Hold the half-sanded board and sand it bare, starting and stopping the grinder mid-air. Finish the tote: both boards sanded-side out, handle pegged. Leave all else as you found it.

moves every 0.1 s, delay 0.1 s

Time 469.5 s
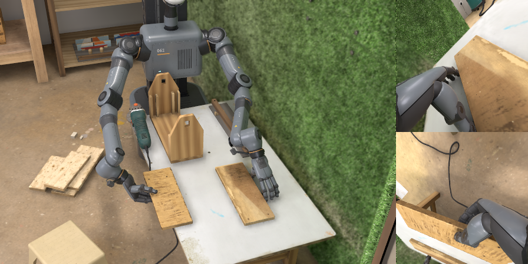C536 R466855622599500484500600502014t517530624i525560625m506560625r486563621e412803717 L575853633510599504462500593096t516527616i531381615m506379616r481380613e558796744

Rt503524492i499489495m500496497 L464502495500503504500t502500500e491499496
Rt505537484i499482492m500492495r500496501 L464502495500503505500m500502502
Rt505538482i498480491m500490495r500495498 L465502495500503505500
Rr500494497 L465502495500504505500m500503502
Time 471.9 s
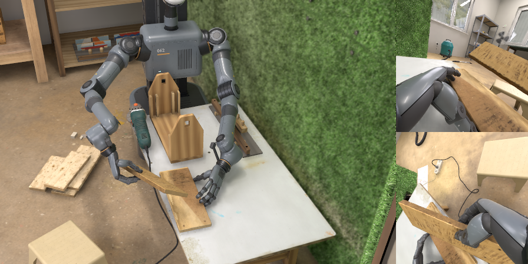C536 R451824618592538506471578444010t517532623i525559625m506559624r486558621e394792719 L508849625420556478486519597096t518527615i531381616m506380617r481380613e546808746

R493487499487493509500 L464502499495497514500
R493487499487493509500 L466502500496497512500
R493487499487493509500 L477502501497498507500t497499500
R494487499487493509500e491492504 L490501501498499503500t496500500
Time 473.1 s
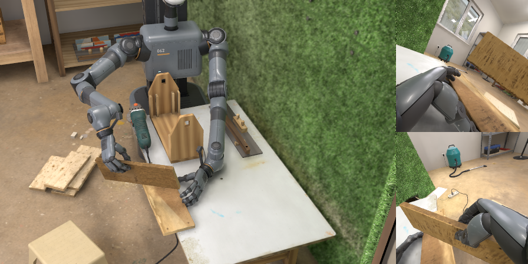C536 R442811617566576498475520405010t517532623i525559625m506559624r486558620e383786724 L491849624411535470476522595096t518525616i531381616m506380617r481380613e534805743

R496490501487493509500 Lt495503498
R496491501488493509500
R495491501487492509500 Lt495503497
R495491500487492509500
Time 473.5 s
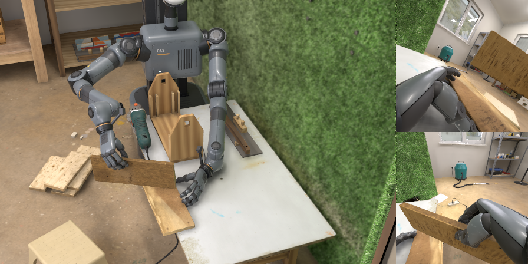C536 R440808617555583490484498401010t517532623i525559625m506559624r486558620e379785727 L491849624411535470476522595096t517525616i531381616m506380617r481380613e534805743

R495490501487493509500 Lt495503497
R496491501488494508500
R498494501493496505500 Lt495504497
hold
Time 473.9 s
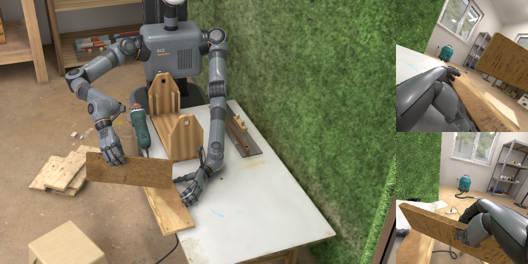C536 R438804616545587479496478403010t517532623i525559625m506559624r486558620e376784730 L491849624411535470476521595096t517525616i531381616m506380617r481380613e534804743

hold
R500499500500500500500 Lt495503497
L504500501t495505496i500497497m500496497r500496497
L510490500499500498500t496508492i501495496m500495496r499493496
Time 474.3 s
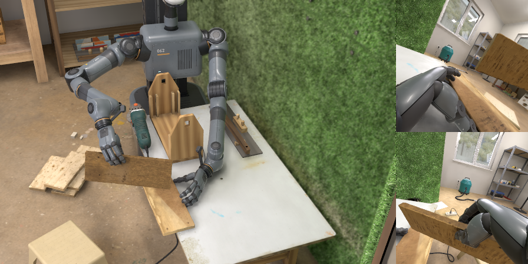C536 R438804617543587478498476403010t517532623i525559625m506559624r486558620e375784730 L491849624411535470476522595096t517528615i531381616m506380617r481380613e534805743

L513480501499501497500r499495496
R500498500 L511474504t501502497i500498498r500498498e530515514
L514471502499502497500t503497504i499505503m500504503r501505504
R500499500499500500500 L522466498498504492500t504489509i499511508m500510508r501511508
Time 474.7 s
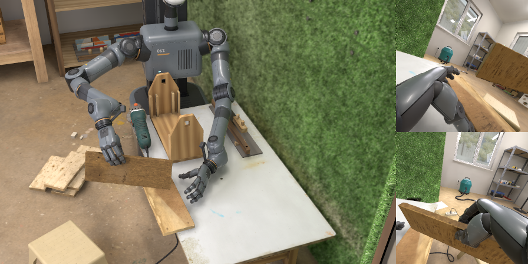C536 R438804616543587478498476403010t517532623i525559625m506559624r486558620e375784730 L495842624412537470477523595096t513535607i531376612m506375613r480375609e542812748

L527459494498505487500t503486509i499511508m500512508r501512508
L528457493498506484500t501487507i499512508m500513508r501513508
L524460494499505482500i499513506m500513505r501512505
L518464496500503482500t500496502i499514504m500512503r501511503
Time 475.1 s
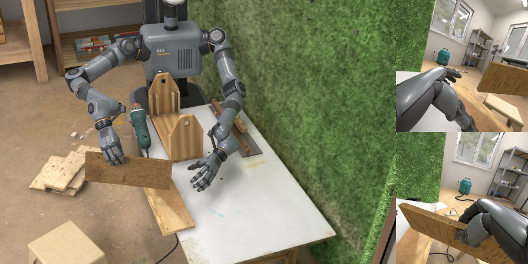C536 R438805616543587477498476403010t517532623i525559625m506559624r486558620e375784730 L506827623418551475488527595096t517522617i530387620m506387621r481387618e554805746

L511467499500502481500i499512502m500511501r501511501
L505471501500501481500t500497502i499508501m500511501r501511501
R504499501 L501474503500500482500t500494503i499509500m500512500r501513500
R523502503500499499500 L498476504501498482500t500489504i499513500m500512500r501513500
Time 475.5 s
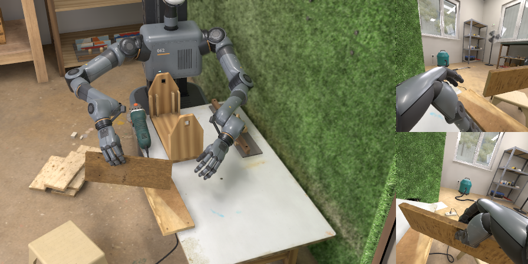C536 R438805616543587477498476403010t517532623i525559625m506559624r486558620e375784730 L512814622434572478499529596096t517517620i528403624m506402625r483402621e560795744

R543506504500498498500e514509489 L496478505501497482500t500488503i499512500m500512500r501512500
R552507505500497497500 L494479505501498482500t500490502i499512500m500512500r501512500e502480495
R552506505499497497500 L495481505501498483500t500490500i499505500m500505500r500505500e501479495
R550505506499498497500 L497487503500499490500t500489500i500505500m500505500r500505500
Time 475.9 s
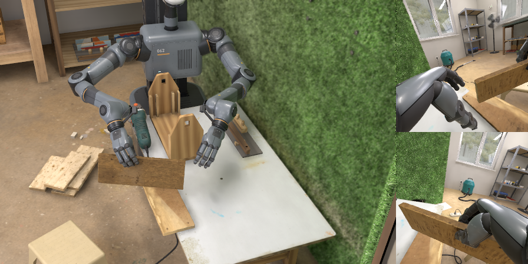C536 R453807618546586479500476403010t517532623i525559625m506559624r486558620e381788726 L511805624457587477503527596071t517505624i527417625m506417625r484417621e563787742

R548505505 L500496501500499497500t500490500r500502500
R547504505499500498500 Lt500489500
R545502504 Lt500493500
R543502504499501498500 Lt500492499i500506499m500504499
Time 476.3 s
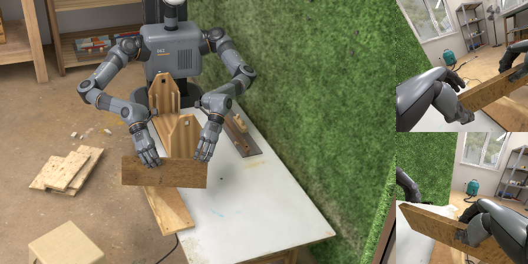C536 R474810620549585479501475403010t517532623i525559625m506559624r486558620e391794721 L511802624465591477504526596055t517493624i526422625m506421625r485422621e563784741

R540502504 Lt500499500i500501500m500501500
R524500503 Lt500498500
Lt500498500i500497500m500498500
Li500498500m500499500
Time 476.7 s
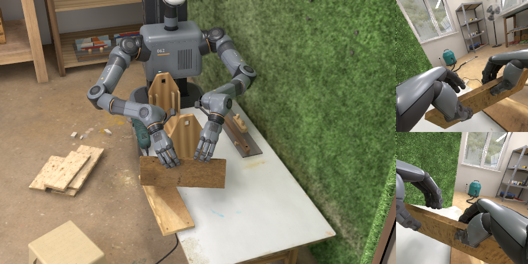C536 R490811622550584478500474403010t517532623i525559625m506559624r486558620e402797717 L511802624465591477504526596048t517487624i526424625m506423625r485422621e563784741

hold
L499502500t500497500i500503500m500503500r500503500
L494508496t500495500i500505500m500505500r500505500
Rt506536483i498479490m500492497r500496498 L489515492500500501500
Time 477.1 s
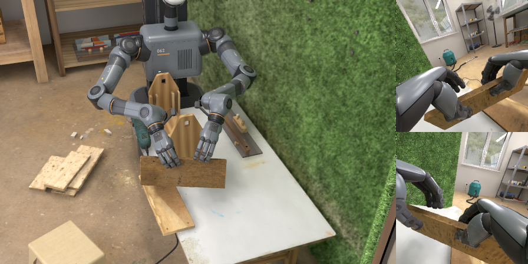C536 R490811622550584478500474403010t517532623i525559625m506559624r486558620e402798717 L511802624465591477504526596046t517484623i526423624m506423624r485422621e562784741

L486518491500500502500t500496500i500504500m500504500r500505500
L488517492499500502500t500496500i500504500m500505500r500505500
L493511495i500504500m500505500r500505500
L498506499t499496500i500504500m500505500r500505500
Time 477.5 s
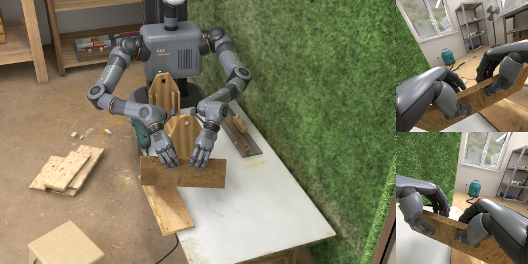C536 R489811621550584478500474403010t517533623i525559625m506559624r486559620e402798717 L506809621463590477504526596035t517479624i526428624m506428624r485428621e556786739

L500502500t499496500i500504500m500505500r500505500
Lt500496500i500504500m500505500r500505500
Lt500496500i500504500m500505500r500505500
Lt500495500i500504500m500505500r500505500
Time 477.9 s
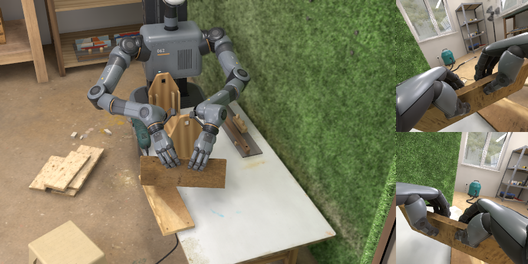C536 R489811621550584478500474403010t517533623i525559625m506559624r486559620e402798717 L505811620463590476504527596025t517475624i525433624m506435624r486434621e555787739

Li500504500m500505500r500505500
Lt500495500i500504500m500505500r500505500
Lt500495500i500504500m500505500r500505500
Lt501500500i500504500m500500499r500505500
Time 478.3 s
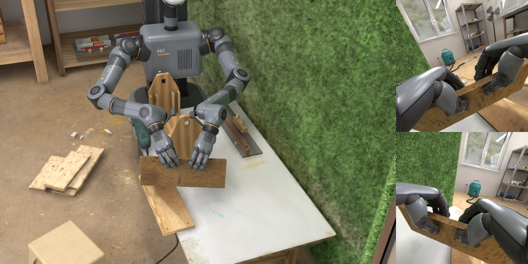C536 R489811622550584478500474403010t517533623i525559625m506559624r486559620e402798717 L505811620463590476504527596015t517471624i525438625m506440625r486440621e555787739

Lt500500499i500505500m500499499r500500499
Lt500497499i500501500m500501499r500501499
Lt501482495i499507498m500506499r500502499
Lt503469489i499514494m500510497r500503499
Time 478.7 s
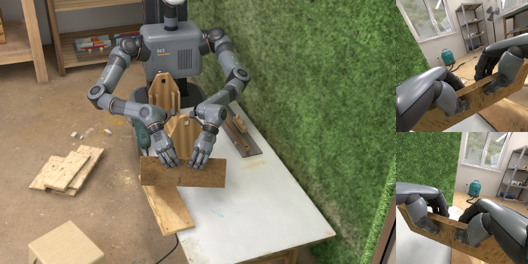C536 R490811622550584478500474403010t517533623i525559625m506559625r486559620e402798717 L505811620463590476504527596014t517471624i525441625m506441624r486442621e555787739

Lt505462483i498519491m500512495r500505498
hold
Li498520491m500512494
hold
R500500500t503526490i499484494m500494497r500497499 Lm500513494
Rt501508498i500495498m500498499r500499500
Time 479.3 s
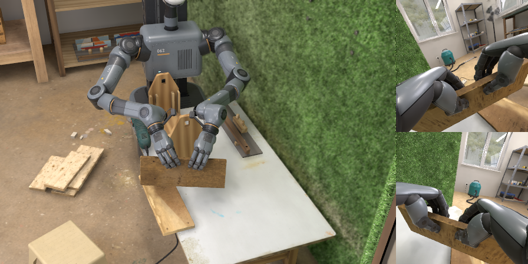C536 R489811621550584478500474403010t517533623i525559625m506559625r486559620e402797717 L505811620463590476504527596010t516468623i525441624m506442625r486442621e555787739

Rt500499500i500501500m500501500r500501500
R500499501t500499500i500501500m500501500r500501500
Rt500499500i500502500m500502500r500502500
Rt500499500i500502500m500502500r500503500
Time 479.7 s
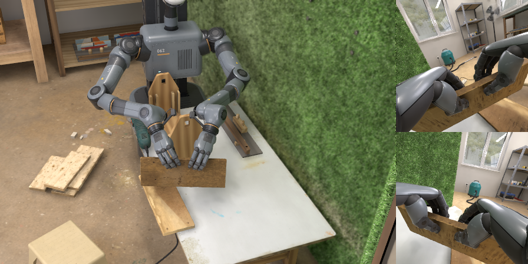C536 R490811621550584478500474403014t517530624i525561625m506561625r486560621e402798717 L505812620463590477504527596010t516468623i525441624m506442625r486442621e555787739

Rt500495500i501506500m500506500r499506500
Rt500490500i501511500m500511500r499510500
Rr499510500
hold
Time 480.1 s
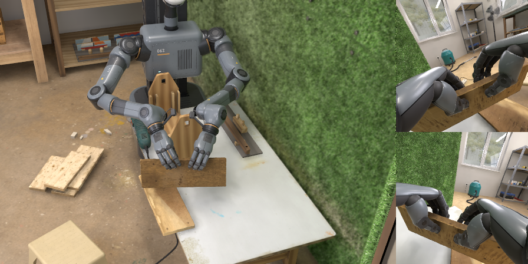C536 R490811622550584478500474403028t517524624i526569625m506569625r486568621e402798718 L505812620463590477504527596010t516468623i525441625m506442625r486443620e555787739

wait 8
Lm500513493r500503499
hold
hold
hold
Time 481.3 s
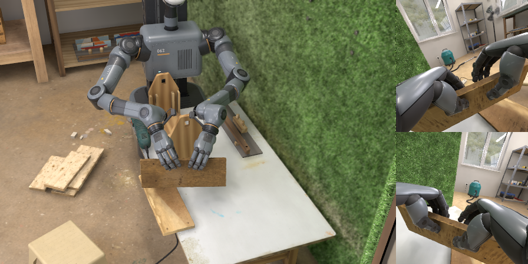C536 R490811622550584478500474403036t516520624i526573625m506573625r485573621e402798718 L505811620463590476504527596010t516468623i525441625m506442624r486443620e555787739

R497496501501500500500e496495500
R487484505503502498500e488489501
R479473507506503496500
R478479506509505494500
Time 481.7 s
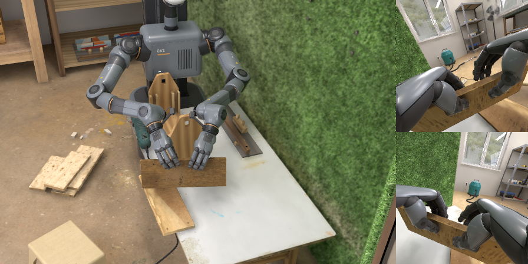C536 R487808622550584479499476403036t516520624i526573625m506573625r485573621e399796718 L505812620463590477504527596010t516468623i525441625m506442624r486443620e555787739

R481491503512507492500
R484499501514507491500
R485501501514507491500 L503496501
R485503500514508491500 L516491502502500500500
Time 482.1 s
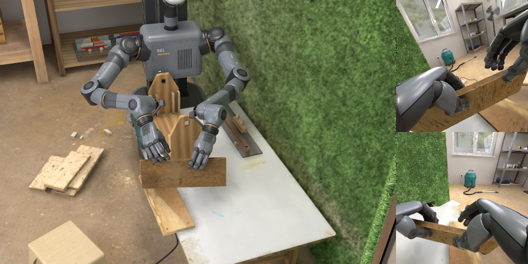C536 R479803624558580488488493401036t516520624i526573625m506573625r485573621e395793719 L505812620463590477504527596010t516468623i525441625m506442624r486443620e555787739

R485504500514508491500 L529486504503500500500
R486504500514508491500 L535483504504500500500
R486504500514508491500 L536482504504500500500
R487505500513507491500 L535482504503500500500
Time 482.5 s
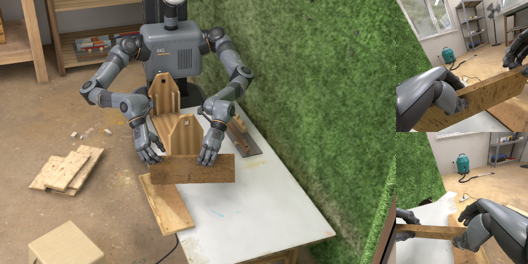C536 R473804624568573496477517404036t516520624i526573625m506573625r485573621e394793720 L515807622464591480504523597010t516468624i525442624m506442624r486442621e560784740

R487506500513507491500 L536483505503501499500
R487508500514508491500 L534483504504501499500
R487509500514508491500 L531484504504500500500
R488511500513508491500 L519490503
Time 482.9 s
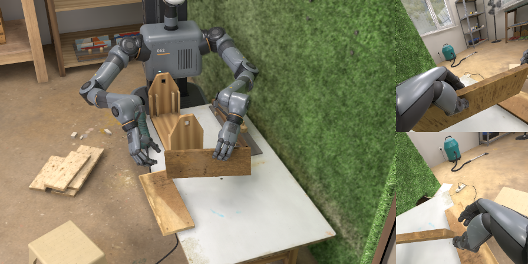C536 R468807624577564502470539413036t516520624i526573625m506573625r485573621e393794720 L530801624465592485505518598010t516468624i525442624m506442624r486442621e565779742

R488513500513507491500 L507496501
R488515499513507490500
R489516499513508490500
R490518499513508491500e499504502 Lt507464483m500514493
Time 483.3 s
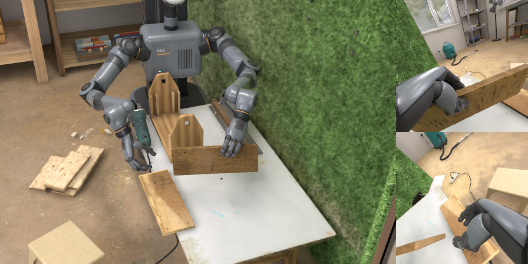C536 R463812624586551505468560426036t516520624i526573625m506573625r485573621e393796721 L535798624464593487505516599010t516468624i525442624m506442624r486442621e566777742

R490520499513507491500
R490522499513508490500
R491523499513508490500
R491524498513508490500
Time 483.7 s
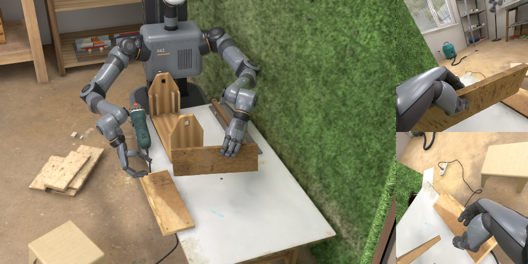C536 R459820624593538503470577444036t516520624i526573625m506573625r485573621e393799722 L535798624464593487505516599010t517468624i525442625m506443624r487443620e566777742

R492527498513507490500
R492529498513508490500
R493529498513508490500 Lr500502500
R493530499513508490500
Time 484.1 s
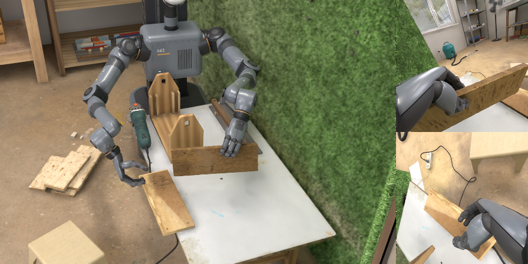C536 R456831623597523498478590464036t516520624i526573625m506573625r485573621e395803723 L535798624464593487505516599010t517468624i525442625m506443624r487443620e566777742

R493531499513508490500
R493530498512508490500
R493530498512508490500
R493530498513508490500
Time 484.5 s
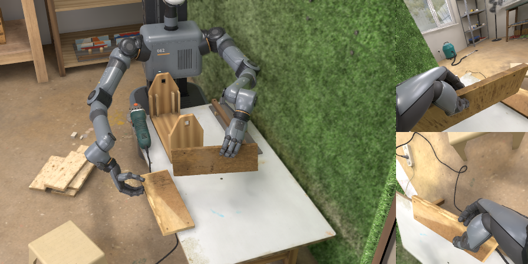C536 R453844622599509489489598484036t516520624i526573625m506573625r485573620e400806723 L535798624464593487505516599010t517468624i525442625m506442624r487443621e566777742

R495527498512507491500r500501501
R497516499507504495500
hold
hold
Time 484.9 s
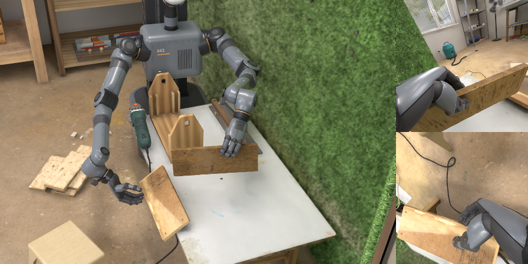C536 R450855621598499481501600500036t516520624i526573625m506573625r485573621e408805719 L535798624465593487505516599010t517468624i525442625m506442624r487443621e566777742

hold
hold
hold
hold
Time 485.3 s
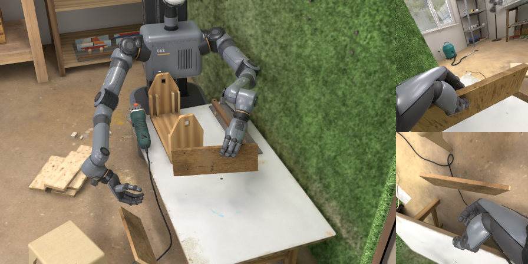C536 R450855621598500481500600500036t516520624i526573625m506573625r485573621e408804719 L535798624464593487505516599010t517468624i525442625m506442624r487443621e566777742

hold
hold
hold
hold
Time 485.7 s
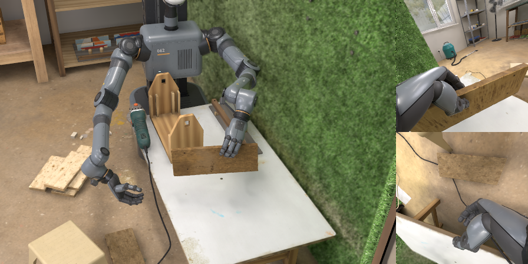C536 R450855621598500481500600500036t516520624i526573625m506573625r485573621e408805719 L535798624464593487505516599010t517468624i525442625m506442624r487443621e566777742

hold
R500500500
R500504500e497504501 L500502500e502501500
R500511500e497512501 L500510500e502508500
R499519500e498521501 L500519500e501519500
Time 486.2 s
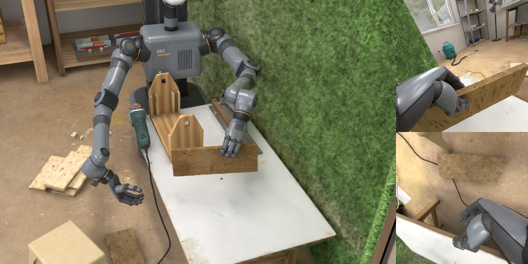C536 R450856621598500481500600500036t516520624i526573625m506573625r485573621e407805719 L535799624465593487505516599010t517468624i525442625m506442624r487443621e566778742

R500524500e501524501 L500524501e500525500
R500526500e502524500 L500525501e500526500
R500523500e501523500 L500522500e500523500
R500517500e498522502 L500517500e500519500
